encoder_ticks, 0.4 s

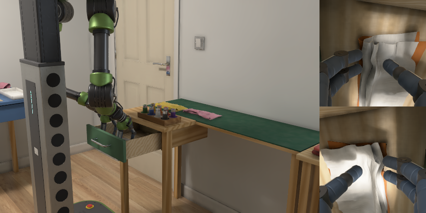R joints -53 -27 100 -49 -52 -102, 290 -78 689, 14 0 -99, -99 2 -14, 29, tips 0 -23 146, 12 22 147, -12 22 147. L joints -51 -29 101 -49 -51 -102, 288 94 689, 14 0 -99, 99 4 14, 28, tips 0 23 145, 12 -22 147, -12 -22 147. Torso joints 644. Base. Camera -707 -1579 1337, 61 75 -24, 77 -63 0
1445,1741,3189,1486,1453,890,29,0,-23,146,12,22,147,-12,22,147,1473,1721,3202,1487,1470,884,28,0,23,145,12,-22,147,-12,-22,147,644,0,0,2048

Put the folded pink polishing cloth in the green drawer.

1467,1743,3204,1561,1444,820,28,0,-23,146,12,22,147,-12,22,146,1494,1721,3216,1557,1465,816,28,0,23,145,12,-22,147,-12,-22,147,644,0,0,2048
